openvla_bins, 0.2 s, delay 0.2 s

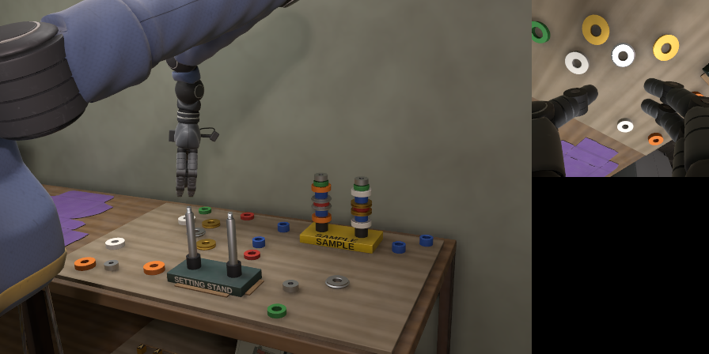R -224 22 1538, -8 97 25, 17 26 -95, 59, tips 0 -41 176, 15 40 178, -15 40 178. Base. Camera 612, -5 -96 -29

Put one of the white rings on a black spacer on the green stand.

123 141 162 130 134 121 99 128 128 128 128 128 128 128 128 128 128 128 128
